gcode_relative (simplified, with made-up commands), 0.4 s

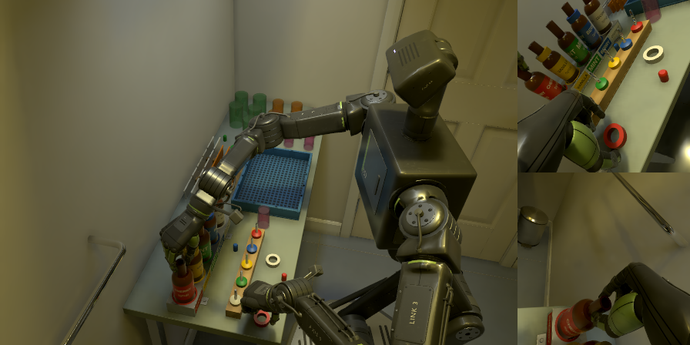R 569 124 162, 12 11 -99, 71 68 17, 10, tips 16 27 124, 15 61 126, 7 45 63, -11 43 56, -22 41 51. L 366 178 41, 0 0 -100, -70 72 0, 37, tips 15 -11 124, 15 -83 126, 6 -43 74, -10 -40 66, -21 -39 59. Base. Camera 410 800 1021, -3 -77 -64, -100 2 2

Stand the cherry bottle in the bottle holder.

T1 G91 G1 X0.4 Y0.2 Z0.4 A0.0 B0.0 C0.0 S20.0
T1 M100 (thumb) -0.1 -17.3 2.6
T1 M100 (index) -2.0 18.1 2.7
T1 M100 (middle) 0.0 -0.5 1.3
T1 M100 (ring) -0.4 -0.3 1.8
T1 M100 (little) -0.3 0.2 1.0
T2 G91 G1 X0.1 Y0.1 Z-20.3 A0.1 B-0.3 C0.0 S28.5
T2 M100 (thumb) 0.0 -2.3 0.0
T2 M100 (index) 0.0 5.4 0.0
